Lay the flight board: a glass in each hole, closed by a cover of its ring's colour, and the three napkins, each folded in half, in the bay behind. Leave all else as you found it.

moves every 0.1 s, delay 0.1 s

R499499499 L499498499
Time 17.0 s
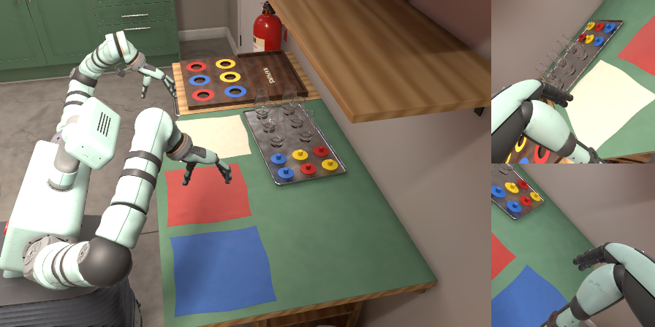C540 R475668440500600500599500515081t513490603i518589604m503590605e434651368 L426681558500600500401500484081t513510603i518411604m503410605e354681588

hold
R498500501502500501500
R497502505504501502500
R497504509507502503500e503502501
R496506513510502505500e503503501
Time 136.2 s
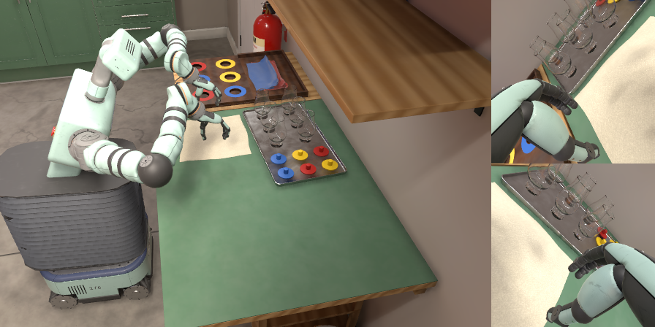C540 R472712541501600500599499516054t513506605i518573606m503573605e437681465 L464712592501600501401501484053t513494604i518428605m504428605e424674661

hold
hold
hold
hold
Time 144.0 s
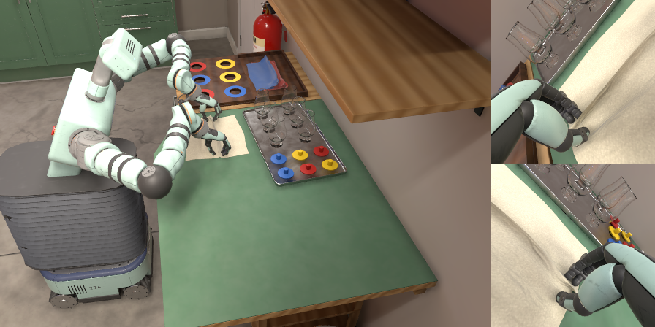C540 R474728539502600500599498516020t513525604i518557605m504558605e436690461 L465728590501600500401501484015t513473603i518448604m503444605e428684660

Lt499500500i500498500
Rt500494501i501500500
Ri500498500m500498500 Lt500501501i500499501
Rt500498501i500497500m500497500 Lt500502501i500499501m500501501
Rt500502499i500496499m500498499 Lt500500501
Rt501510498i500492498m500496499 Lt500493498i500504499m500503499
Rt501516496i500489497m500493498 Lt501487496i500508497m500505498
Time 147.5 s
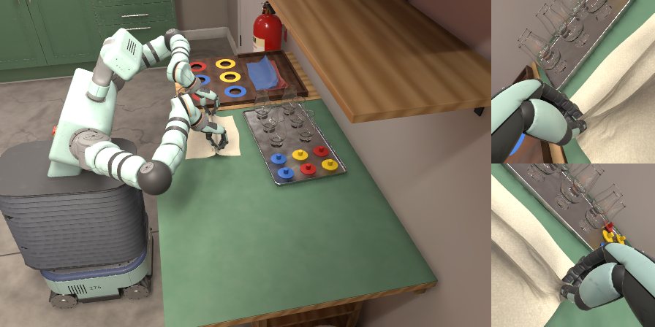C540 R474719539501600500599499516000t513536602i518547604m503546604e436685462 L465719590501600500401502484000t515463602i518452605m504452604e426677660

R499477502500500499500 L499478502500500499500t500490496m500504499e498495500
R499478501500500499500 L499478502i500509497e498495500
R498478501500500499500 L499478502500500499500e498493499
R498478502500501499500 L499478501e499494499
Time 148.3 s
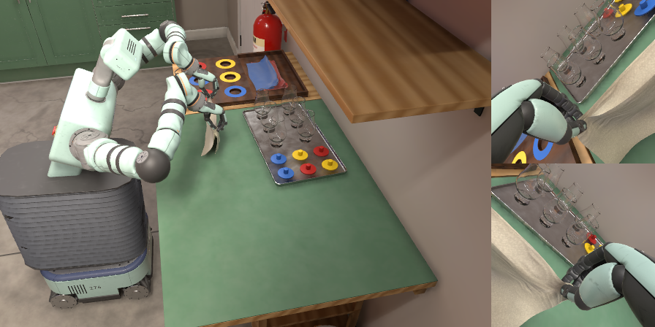C540 R474700540505600501599495515000t513536602i518547604m503546604e436676465 L466700591505600501401505485000t514463603i517452605m504452604e422668660

R496485520 L497485521
R496487525500500499500 L497488525500500499500
R496487525 L496488525
R496487524500500499500 L495486524
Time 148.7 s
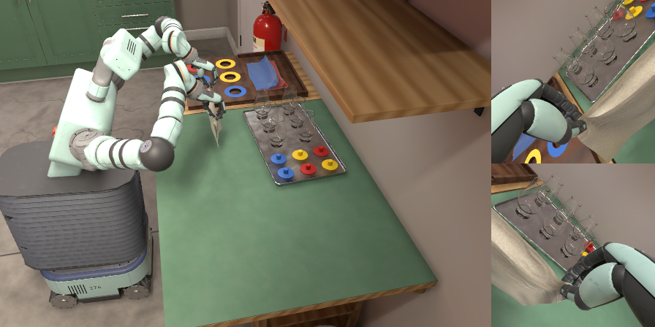C540 R473693549506600500599494515000t513536602i518547604m503546604e439671474 L465694600506600501401506485000t514463603i517452605m504452605e416668667

R495486524 L496486524501500499500
R495487524501500499500 L496487524
R495487523 L496487524
R496487523500500499500 L496486523500499499500
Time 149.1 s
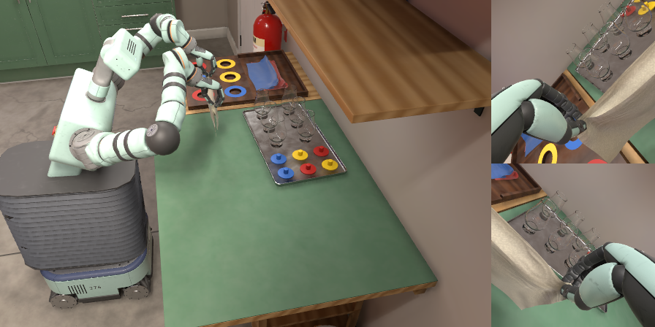C540 R472688559507600501599493515000t513536602i518547604m503546604e442666485 L463688611507600501401507485000t514463603i517452605m504452605e409668674

R496486523500500498500 L496486523
R495486523 L496487524
R496488522 L496488522501500499500
R497492513 L497492512
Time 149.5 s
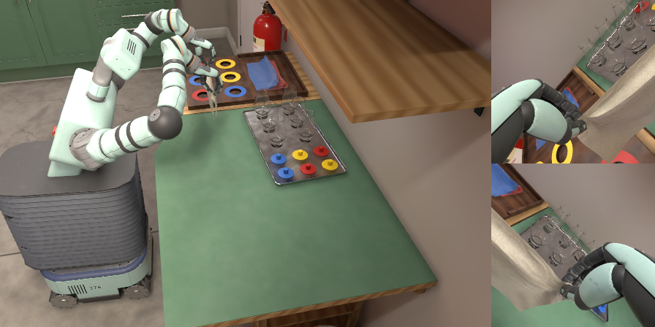C540 R470683570508600501599492515000t513536602i518547604m503546604e442661495 L462683622508600501402508484000t514463603i517452605m504452605e403668680

L499496503
hold
hold
hold
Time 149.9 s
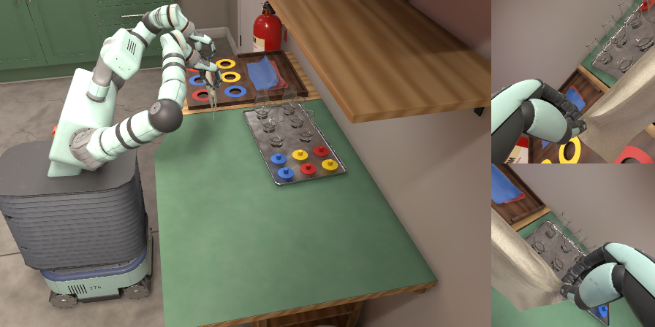C540 R470681572508600501598492515000t513536602i518547604m503546604e442660496 L462681624509600502402509485000t514463603i517452605m504452605e403669680

hold
hold
L499499499
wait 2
R499498500
hold
B501502500
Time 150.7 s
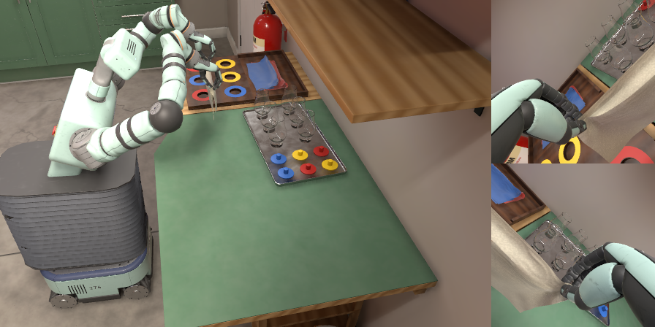C540 R470681572508600501598492515000t513536602i518547604m503546604e442660496 L462682624509600502402509485000t514463603i517452605m504452605e403669680

B504510500
B508521500
L500500504499500500500 B513532499
B517541500
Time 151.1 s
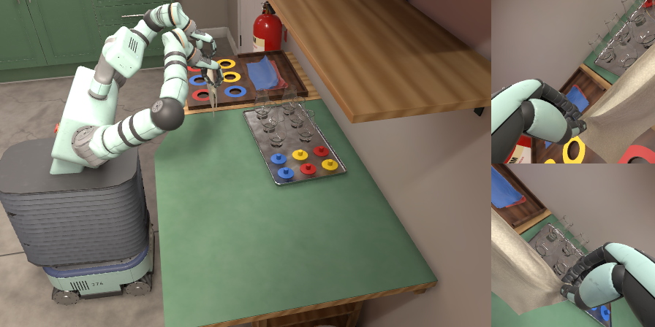C540 R472681580509600501598491515000t513536602i518547604m503546604e444660505 L464681631509600502402509485000t514463603i517452605m504452605e405669689

B519548500
B521554500
B523558499
B524559499
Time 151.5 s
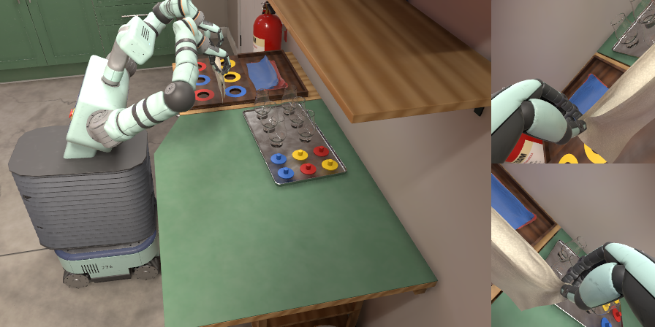C540 R478681605509600501599491515000t513536602i518547604m503546604e450660529 L470681656509600502402509485000t514463603i517452605m504452605e411669714

B523558500
R499499499 L499499499 B522556500
B520551500
B518544500
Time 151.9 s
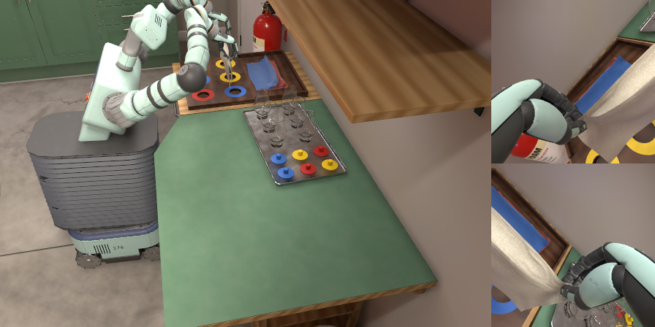C540 R485682632508600500599492515000t513536602i518547604m503546604e456660555 L477682683509600501402509485000t514463603i517452605m504452605e417669739

B515536500
B511527500
B506516500
hold
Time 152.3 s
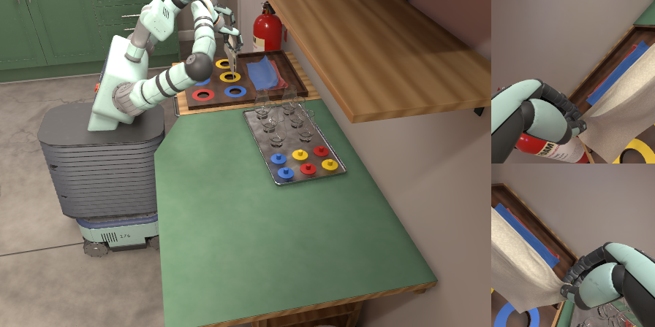C540 R488682645508600500599492515000t513536602i518547604m503546604e460660567 L480682696509600501402509485000t514463603i517452605m504452605e421668752

hold
hold
hold
R500500502500500500500
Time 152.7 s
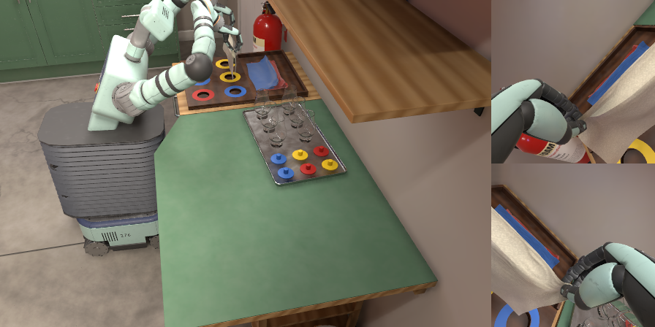C540 R488681643508600501599491515000t513536602i518547604m503546604e460660568 L480682695509600501402509485000t514463603i517452605m504452605e420669752

R499499501
hold
hold
hold
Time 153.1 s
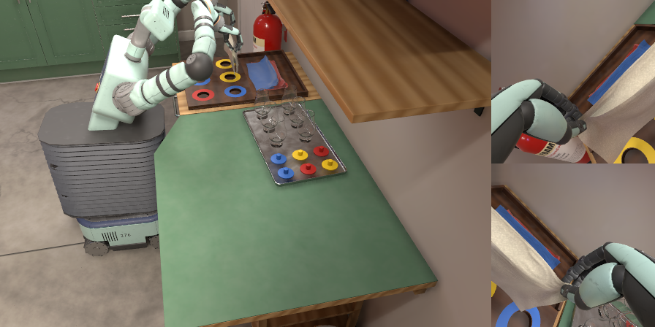C540 R488681644509600501599491515000t513536602i518547604m503546604e460660568 L480682695509600501402509485000t514463603i517452605m504452605e420669752

hold
hold
hold
hold
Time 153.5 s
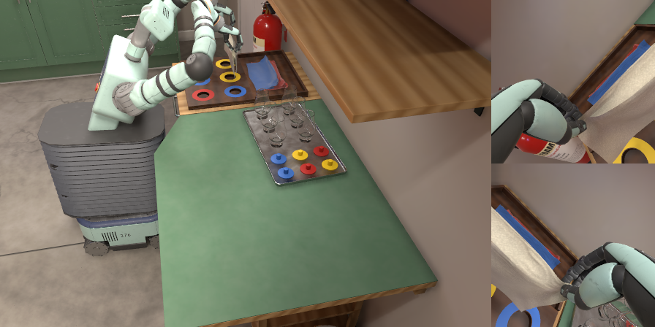C540 R488682644508600501599491515000t513536602i518547604m503546604e460660568 L480682695509600501402509485000t514463603i517452605m504452605e421669752

hold
hold
hold
hold
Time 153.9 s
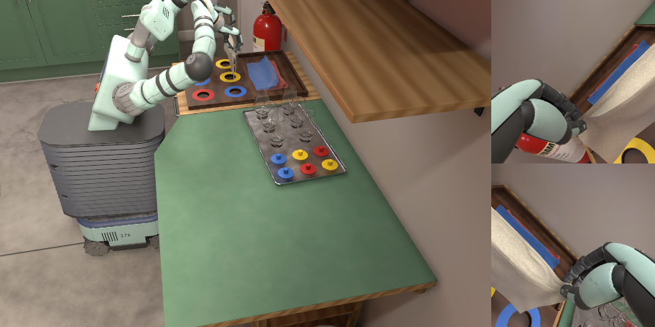C540 R488681644509600501599491515000t513536602i518547604m503546604e460660568 L480682695509600501402509485000t514463603i517452605m504452605e421669752

hold
hold
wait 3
R511498501500500498500 L510497501500500498500
R523497503501500496500 L522497503501500496500
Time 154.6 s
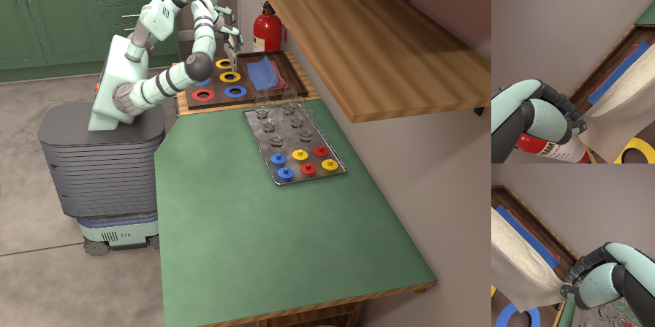C540 R490681644510600501598490515000t513536602i518547604m503546604e460661568 L482681696510599501402510485000t514463603i517452605m504452605e421669752

R528497504501500496500 L527498504501500496500
R528497504501499496500 L527497504501500496500
R527497504501499495500 L526495503500499495500
R526497504501500495500 L525496503501499495500
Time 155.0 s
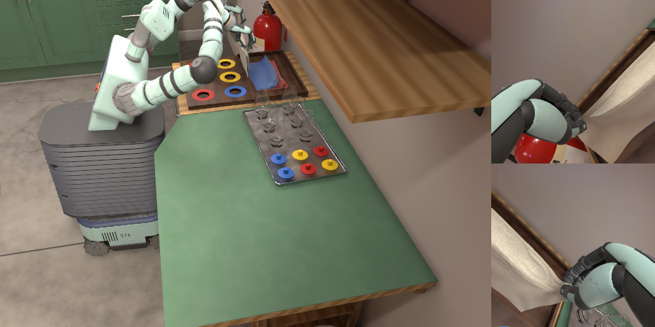C540 R503681646515599502598485516000t513536602i518547604m503546604e464666571 L495681698515599502402515485000t514463603i517452605m504452605e427672749

R527497503501500495500 L525496504501500495500
R527497504501500495500 L525497504501500496500
R527497504501500495500 L526497504501500496500
R526497504501500496500 L525497503501500495500
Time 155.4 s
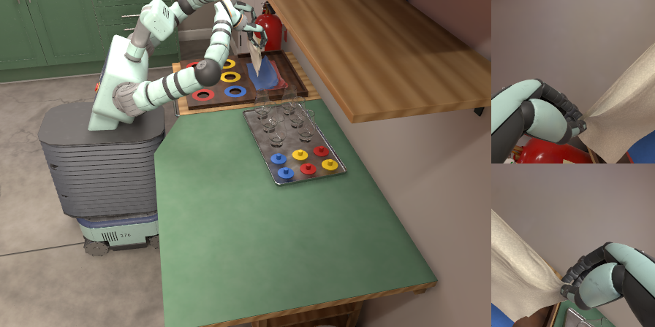C540 R516680648522598503596478515000t513536602i518547604m503546604e466670576 L507680700521598504403521485000t514463603i517452605m504452605e432675746

R524498503501500496500 L523498503501500495500
R521499502501500496500 L521498503500500496500
R519500502501500496500 L520499502500500497500
R519500503 L519500502501500497500
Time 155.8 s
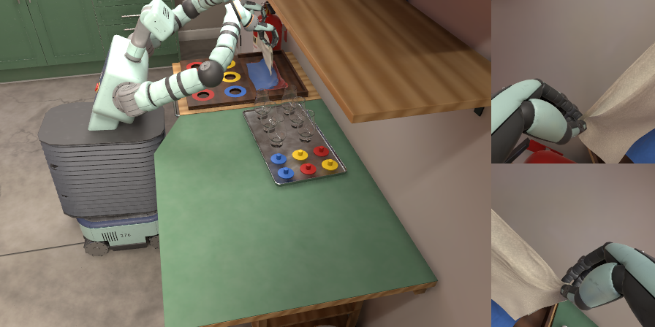C540 R526680650526596504595474515000t513536602i518547604m503546604e468673580 L517680701526597504405526485000t514463603i517452605m504452605e436678742

R520499502501500497500 L519500502501500496500
R520500503501500496500 L520500503501500496500
R519500502500500496500 L520500503501500497500
R519500502500500497500 L520500502500500497500
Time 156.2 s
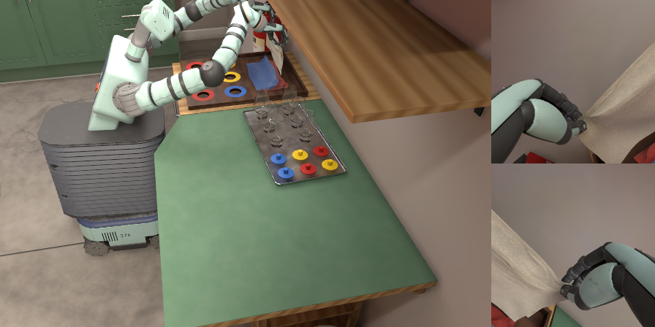C540 R536681651530595504594470515000t513536602i518547604m503546604e468676584 L527681702530595505406530485000t514463603i517452605m504452605e440680739

R520500502501500497500 L520499502500500496500
R518501503501500497500 L518500502
R511504501 L511504501501500498500
R503508500 L503508501
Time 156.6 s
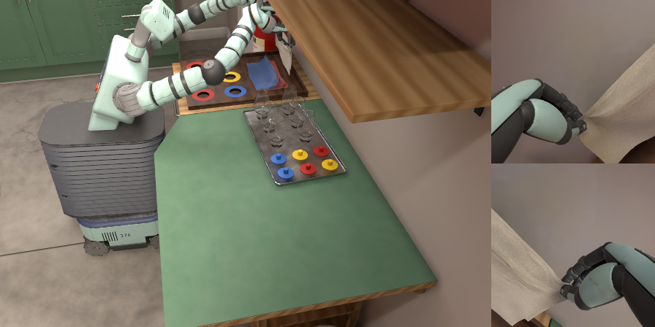C540 R544682652533594505593467515000t513536602i518547604m503546604e469677589 L535682703533594505407533485000t514463603i517452605m504452605e443682735

R500510500 L500511499
R499510499 L499511499
R498511498 L498510499
R496511498 L497510499
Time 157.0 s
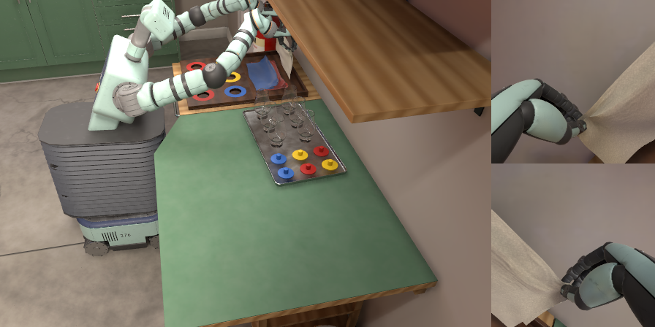C540 R545687652533594505593466515000t513536602i518547604m503546604e470680587 L535688703534594506407534485000t514463603i517452605m504452605e443685737

R496511499 L496510499
R495511499 L495511499
R494509499 L494510499
R494508498 L494507499
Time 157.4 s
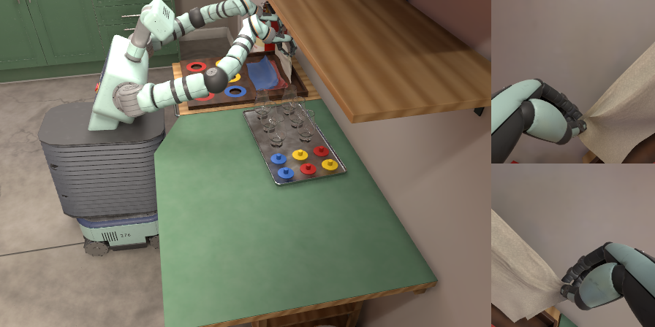C540 R543693652533594505593466515000t513536602i518547604m503546604e471683585 L534693703534594506407534486000t514463603i517452605m504452605e442687740

R493507498 L493507499
R493506498 L493506498
R495503498 L496503499
R498500499 L498500499
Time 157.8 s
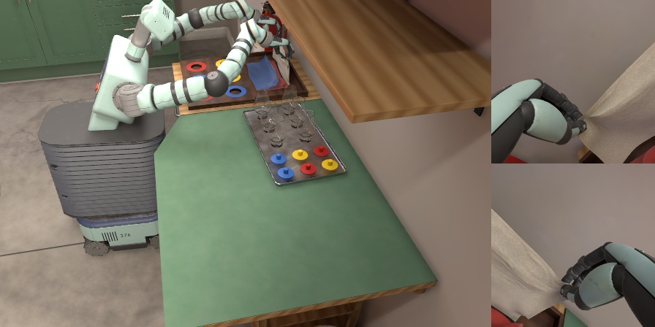C540 R541696652533594505593466515000t513536602i518547604m503546604e471685582 L532696703534594506407534485000t514463603i517452605m504452605e441689741

R499499499
hold
hold
hold
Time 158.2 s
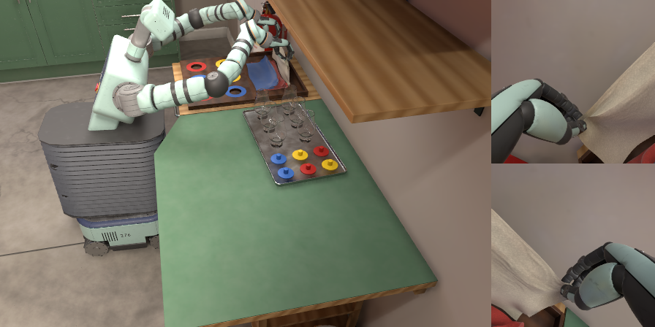C540 R541696652533594505593466515000t513536602i518547604m503546604e471685582 L532696703534594506407534485000t514463603i517452605m504452605e441689741

hold
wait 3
R497503499 L497503499
R495507499 L495508499
R494509498 L494509499
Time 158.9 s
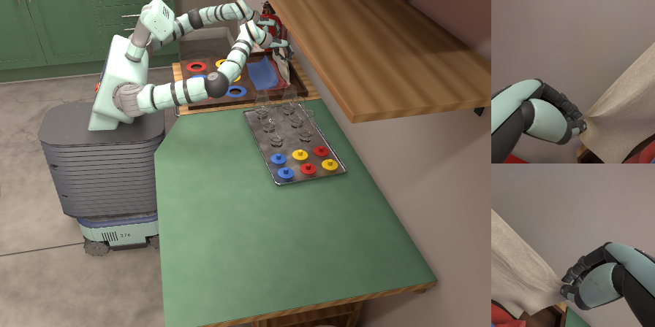C540 R540698652533594505593466515000t513536602i518547604m503546604e471686581 L531698703534594506407534485000t514463603i517452605m504452605e440690742

R493509498 L494508499
R490508498 L491508498
R487508498 L487507497
R486507497 L486507498
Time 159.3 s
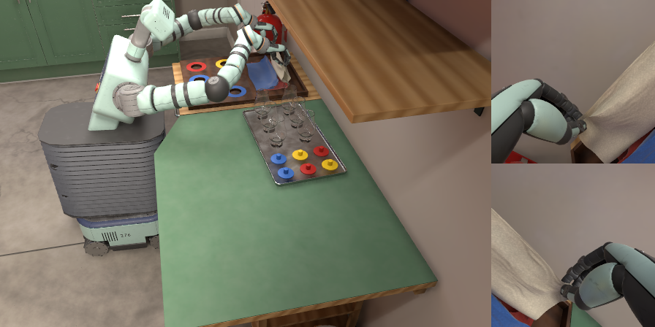C540 R537703651534594505593466515000t513536602i518547604m503546604e472688578 L528702702534594506407534485000t514463603i517452605m504452605e438692745

R486507497 L486507498
R487508498 L487507497
R489508498 L488508497
R489508498e500503494 L489509498
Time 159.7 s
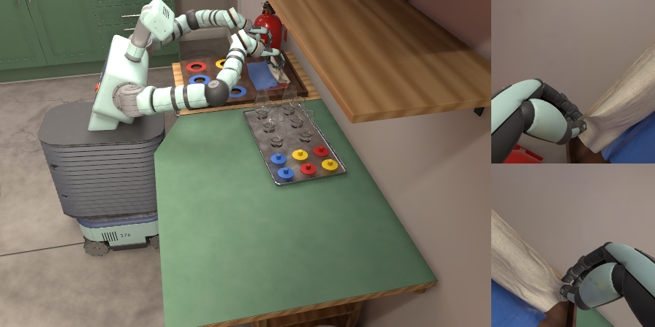C540 R531707650534594505593466515000t513536602i518547604m503546604e472690575 L522707702534594506407534485000t514463603i517452605m504452605e436693748

R488508497 L489508498e496502504
R488508497 L489508498
R488508498 L488507498
R490510498 L489509498
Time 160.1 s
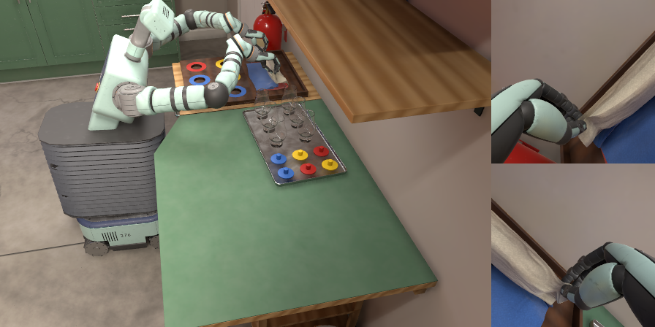C540 R527711650534594505593466515000t513536602i518547604m503546604e471691572 L517711701534594506407534485000t514463603i517452605m504452605e433694751

R492509498 L491509498
R491509498 L492510498
R491509498 L491509498
R491509498 L491509498
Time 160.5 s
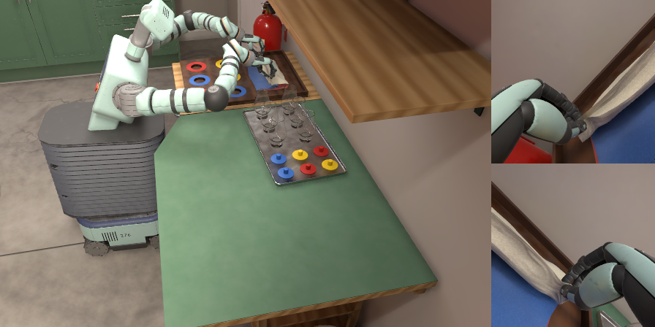C540 R523716649533594505593466515000t513536602i518547604m503546604e471693570 L514716700534594506407534485000t514463603i517452605m504452605e431696753

R491508498 L492508498
R495505499 L495505499
R498501499
L499498499
